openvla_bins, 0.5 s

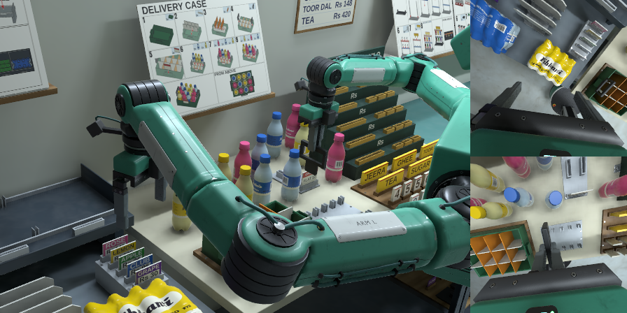R 215 -30 1685, -7 90 43, 74 -25 63, 11. L -171 94 1145, -7 90 43, 46 -36 81, 110. Base. Camera 901, 7 -90 -43

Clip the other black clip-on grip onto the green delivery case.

112 184 66 129 128 128 0 128 128 128 128 128 128 255 128 128 128
